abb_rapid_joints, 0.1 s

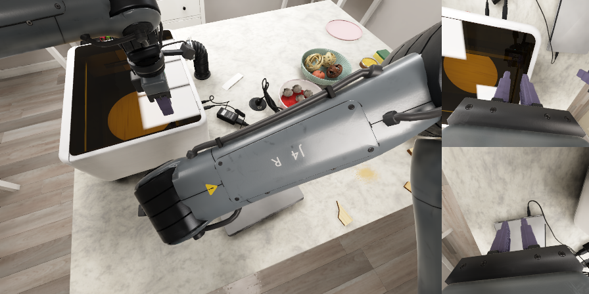R joints 123 -3 -105 118 -61 22 -80, 287 60 159, 0 -2 -100, 92 38 -1, 25. L joints 133 16 -126 86 -72 42 -100, 540 139 282, 0 0 -100, -96 -29 0, 24. Torso joints 601. Base. Camera 223 -2 654, 45 -1 -89, -3 -100 0
T_ROB_R: MoveAbsJ [123.0,-2.7,-104.5,118.4,-60.9,22.1,-80.0], vmax, fine, tool0;
T_ROB_R: g_MoveTo 25.4;
T_ROB_L: MoveAbsJ [132.6,16.2,-126.4,85.6,-71.6,41.9,-100.3], vmax, fine, tool0;
T_ROB_L: g_MoveTo 24.2;
Set_torso [600.9];
Set_base [0.0,0.0,0.0];

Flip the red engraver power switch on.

T_ROB_R: MoveAbsJ [123.1,-2.8,-104.6,118.0,-60.9,22.2,-80.4], vmax, fine, tool0;
T_ROB_L: MoveAbsJ [132.6,16.0,-126.6,85.1,-71.7,42.0,-100.7], vmax, fine, tool0;
Set_base [9.8,3.4,0.0];
